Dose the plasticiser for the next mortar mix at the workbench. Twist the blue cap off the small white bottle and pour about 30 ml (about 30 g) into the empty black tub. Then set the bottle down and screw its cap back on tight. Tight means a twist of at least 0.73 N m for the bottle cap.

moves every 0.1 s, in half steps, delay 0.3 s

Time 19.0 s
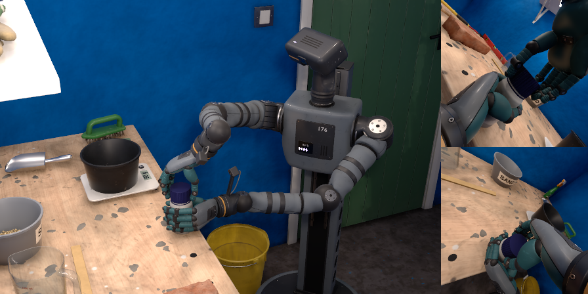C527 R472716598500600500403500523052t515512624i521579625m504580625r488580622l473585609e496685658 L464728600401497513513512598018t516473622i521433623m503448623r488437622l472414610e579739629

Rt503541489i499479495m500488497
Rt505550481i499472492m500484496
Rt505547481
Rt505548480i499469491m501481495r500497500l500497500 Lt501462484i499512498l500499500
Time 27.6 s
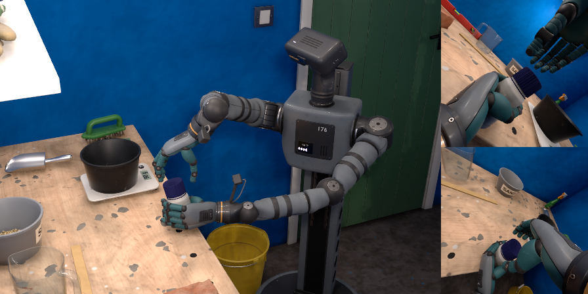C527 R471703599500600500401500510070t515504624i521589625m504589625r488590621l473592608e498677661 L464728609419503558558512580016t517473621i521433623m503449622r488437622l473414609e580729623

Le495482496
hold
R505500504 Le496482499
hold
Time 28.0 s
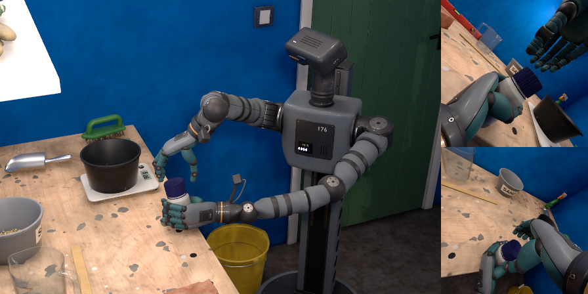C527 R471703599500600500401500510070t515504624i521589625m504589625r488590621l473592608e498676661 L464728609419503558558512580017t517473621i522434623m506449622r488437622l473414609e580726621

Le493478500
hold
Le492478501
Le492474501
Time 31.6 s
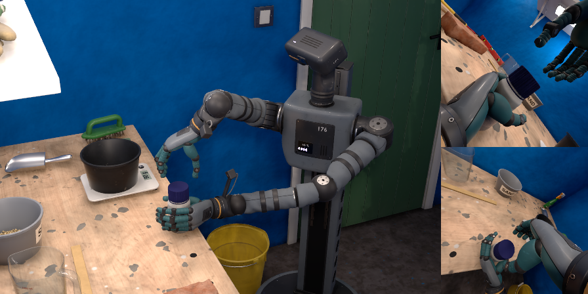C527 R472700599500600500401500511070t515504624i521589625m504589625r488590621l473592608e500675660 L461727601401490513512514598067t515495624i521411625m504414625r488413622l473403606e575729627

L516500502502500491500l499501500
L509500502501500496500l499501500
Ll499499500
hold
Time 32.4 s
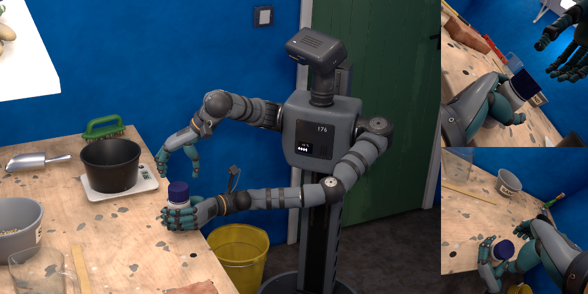C527 R472700599500600500401500511070t515504624i521589625m504589625r488590621l473592608e500675660 L464728601401498513512511599064t515493624i521414625m504414625r488413622l472410609e580727622

hold
hold
hold
R502518507 L502498507
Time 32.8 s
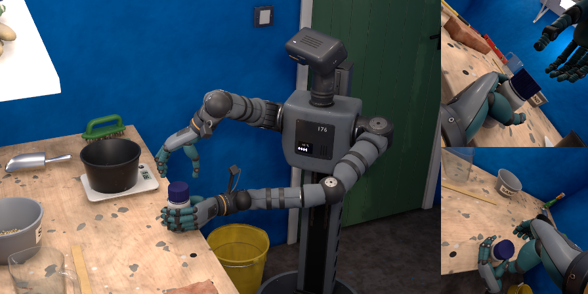C527 R472700599500600500401500511070t515504624i521589625m504589625r488590621l473592608e500675660 L464728601401498513512511599064t515493624i521414625m504414625r488413622l472411609e580728622

R501536508 L499498512
R500542510498500499500e473516513
R501536508e481508513 L502498504
R502520507
hold
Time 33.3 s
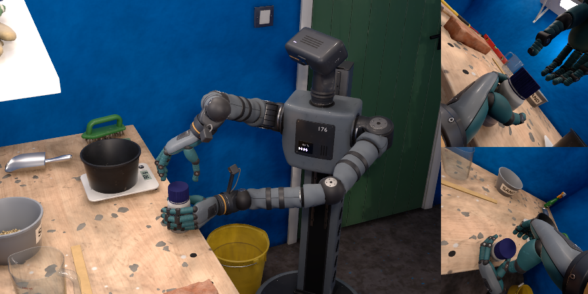C527 R472704599500600500401500511070t515504624i521589625m504589625r488590621l473592608e497677661 L464728602401498513512511599064t515493624i521414625m504414625r488413622l472411609e579728622

hold
R503500502 Lt500497500i500504500m500503500r500502500l500504500
Lt500494500i500506500m500505500r500504500l500506500
Li500506500r500504500l500506500
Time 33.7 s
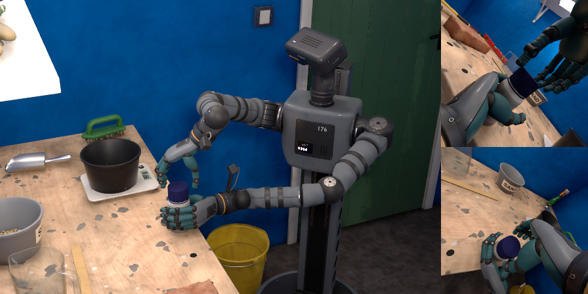C527 R472709600500600499401500511070t515504624i521589625m504589625r488590621l473592608e494678664 L464728602401498513512511599064t515493624i521414625m504414625r488413622l472411609e579728622

Lt500495500i500506500m500505500r500505500l500505500
Lt500496500i500505500m500505500r500505500l500506500
Lt500496500i500499500m500505500r500505500l500506500
Lt500496500m500505500r500505500l500506500
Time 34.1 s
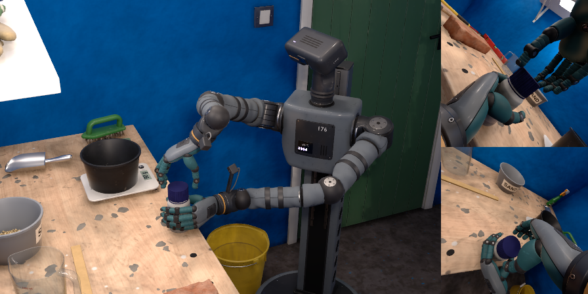C527 R472709600500600500401500511070t515504624i521589625m504589625r488590621l473592608e494678663 L464728602401498513512511599055t515488624i521419625m504418625r488416622l472417609e579728622

Lt500496500m500505500r500505500l500506500
Lt500496500m500505500r500505500l501500500
Lt500496500m500505500r500506500
Lt500501500m500505500r500506500l500498500
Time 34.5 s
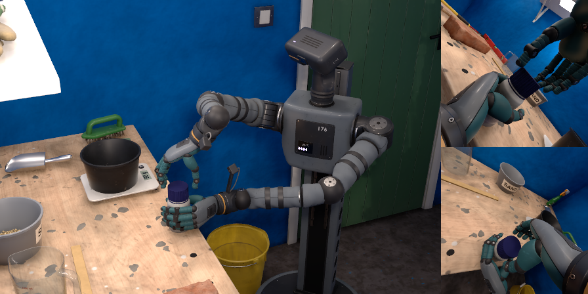C527 R472709600500600500401500511070t515504624i521589625m504589625r488590621l473592608e494678663 L464728602401498513512511599047t515484624i521420625m504424625r488422622l472424609e579728622

Lm500505500r500506500
Lm500505500r500506500
Lm500505500r500506500
Lm500505500r500506500
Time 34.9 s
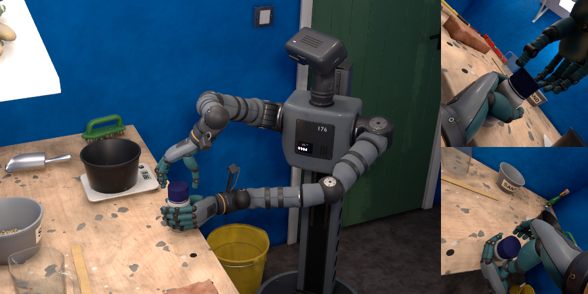C527 R472709600500600500401500511070t515504624i521589625m504589625r488590621l473592608e494678664 L464728602401498513513511599041t515481624i521419625m504430625r488429622l473424609e579728622

Lm500505500r500506500
Lm500505500r500506499
Lm500505500r500500499
Lm500505500
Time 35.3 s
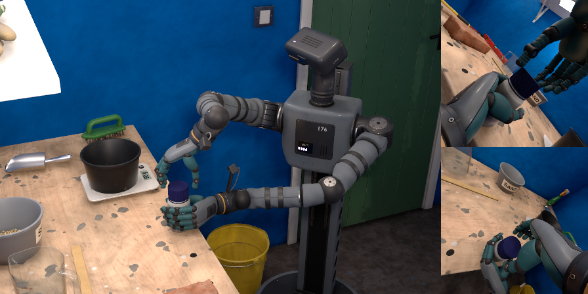C527 R472709600500600500401500511070t515504624i521589625m504589625r488590621l473592608e494678663 L464728602401498513512511599040t515483624i521419625m504436625r488436622l472424609e579728622

Lm500502500
Lt501480497i500510500m500504498r500497500l500501500
Lt504461488i500520497m500509495r500499500l500503500
Lt505451478i499527494m500514492r500502499
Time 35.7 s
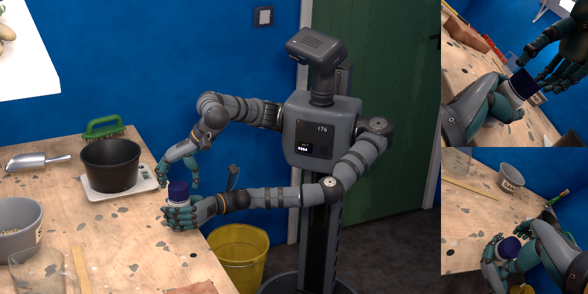C527 R472709600500600500401500511070t515504624i521589625m504589625r488590621l473592608e494678663 L464728602401498513512511599038t515483624i521419625m504441626r488438621l472424609e579728622

Lt504459481i499521494m501517491r500506498l500504500
Lt504460482i500520495m501519491r500506498l501505500
Lt503462483m501518492l501505500
Lt503460482i500517497m499517493l501505500
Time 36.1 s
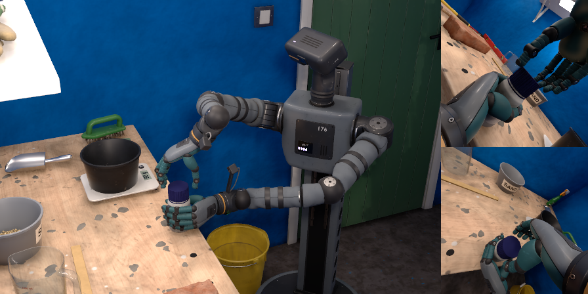C527 R472709600500600500401500511070t515504624i521589625m504589625r488590621l473592608e494678663 L464728602401498513513511599022t516472622i521429624m504441624r488436621l472425609e579728622

R503500502
R502514504 L503500502498500499500
R502528504t500503500i500497500m500497500r500497500l500498501
R500532503t501506501i500498500m500499500l500497501 L503502502498500499500
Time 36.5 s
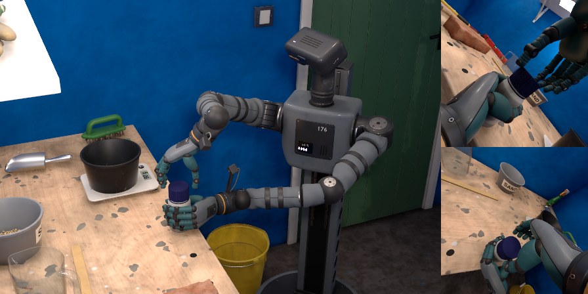C527 R472709600500600500401500511070t515504624i521589625m504589625r488590621l473592608e494678663 L464728602401498513512511599021t517474622i521431623m504444624r488440620l473428609e579728622

R500530503t501517500i500492500m500496500
R502518504t500501500i500499500m500499500 Lt502458481r501503500l500503500
R503504502
Rt500491500
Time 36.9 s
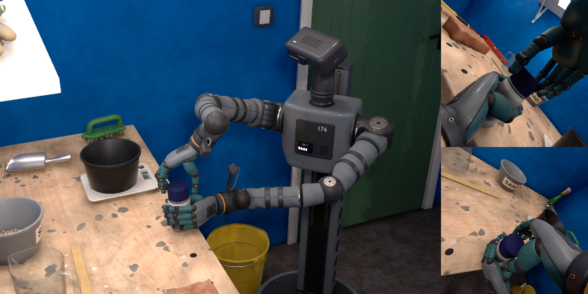C527 R472714601500600500401500511066t515507624i521587625m504588625r488588621l473590609e492680664 L463728603401499513513512598021t517474622i521431623m501444624r487441620l473429609e579728622

Rt500502500i500497500m500497500r500497500l500498500
Ri500495500m500495500r500495500l500496500 Lt501458481r500502499l500503500
Rt500505500m500495500r500495500
Rt500504500i500495500m500495500r500495500l500496500
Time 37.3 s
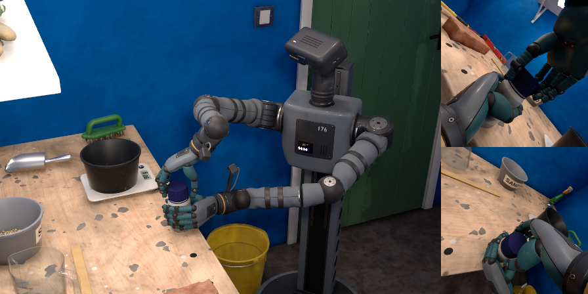C527 R472716601500600499401500511063t515509624i521586625m504586625r488587621l473589609e491681665 L463728603401499513513513598021t517474622i521431623m501445624r488441621l472429609e579728622

Rt500504500i500501500m500495500r500495500l500496500 Lt500458481i500517496r501503499
Ri500501500m500498500r500495500l500496500
Rt500500499i500499500r500495500l500495500
Rt501519497i500488499m500494499
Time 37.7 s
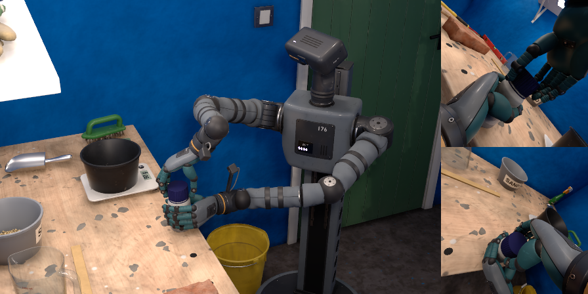C527 R471716601500600500401500511054t515513625i521582625m504581626r488582621l473584609e491681665 L463728603401499513513513598021t517474622i521431623m501445624r487441620l472430609e579728622

Rt503537489i500478496m500488497
Rt505549481i499472493m501484495
hold
Rt506548480i499469492m501481495r500497500l500497500 Lt499458481i500516497m504516492
